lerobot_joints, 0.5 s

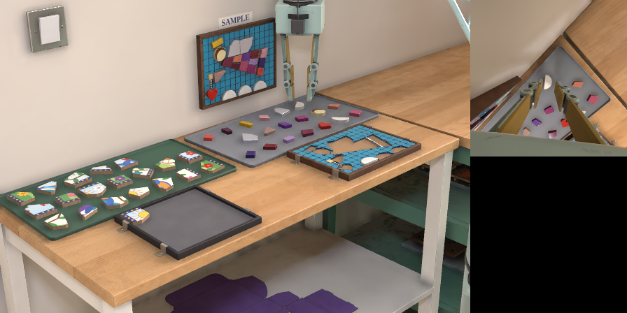R joints 12 39 93 0 49 39, 827 -172 52, -2 0 -100, -78 -62 1, 36. Torso joints 28. Camera -598 1236 723, 71 -58 -39, -64 -76 -2
{"j1.pos": 12.2, "j2.pos": 39.0, "j3.pos": 93.1, "j4.pos": 0.0, "j5.pos": 49.2, "j6.pos": 39.4, "grip.pos": 20, "t1.pos": 28.1}

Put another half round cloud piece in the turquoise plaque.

{"j1.pos": 12.2, "j2.pos": 39.0, "j3.pos": 93.8, "j4.pos": -0.1, "j5.pos": 47.4, "j6.pos": 39.4, "grip.pos": 20, "t1.pos": 28.2}
